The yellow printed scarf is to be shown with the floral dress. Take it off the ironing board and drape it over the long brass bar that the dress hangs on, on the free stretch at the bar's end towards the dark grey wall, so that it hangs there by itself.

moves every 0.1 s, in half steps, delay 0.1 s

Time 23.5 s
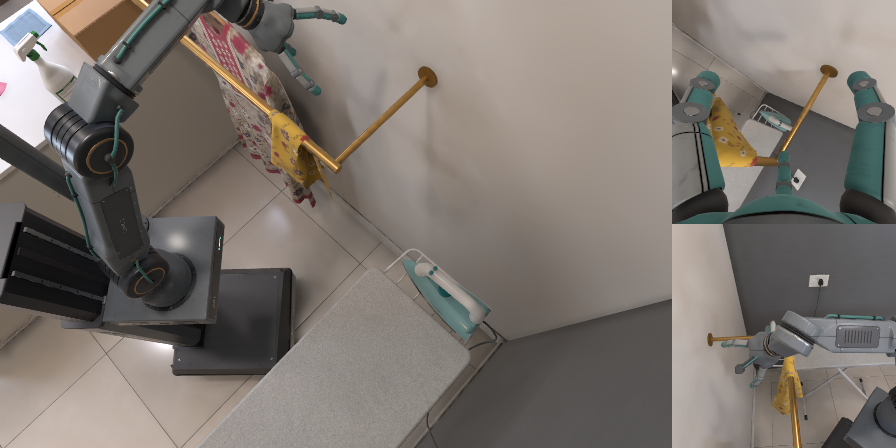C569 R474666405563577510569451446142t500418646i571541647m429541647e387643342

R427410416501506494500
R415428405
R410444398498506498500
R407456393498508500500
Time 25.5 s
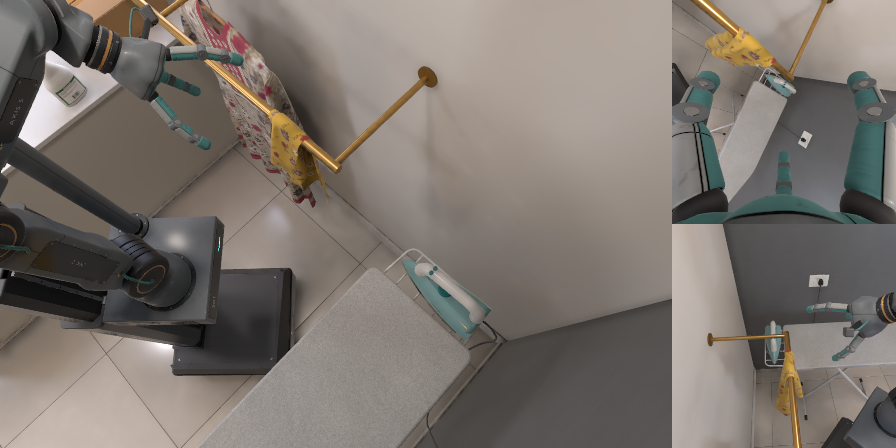C569 R435643362566575505561449440142t500418646i571541647m429541647e355636303

hold
hold
hold
hold
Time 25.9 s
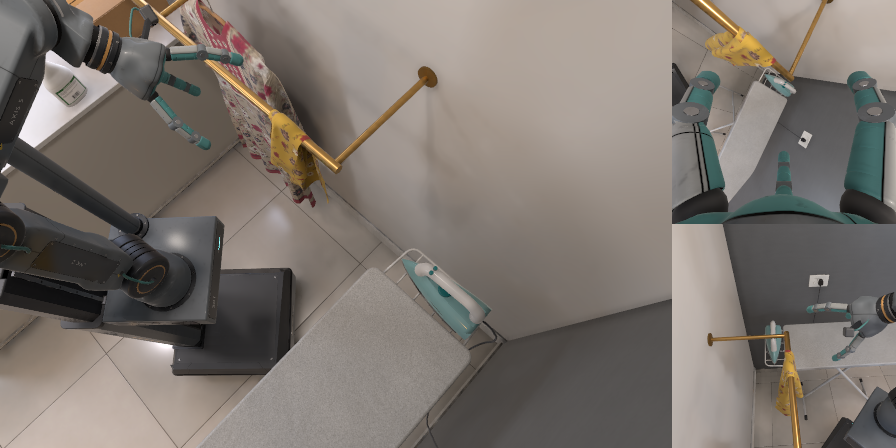C569 R435643362566575505561449440142t500418646i571541647m429541647e355636303

done
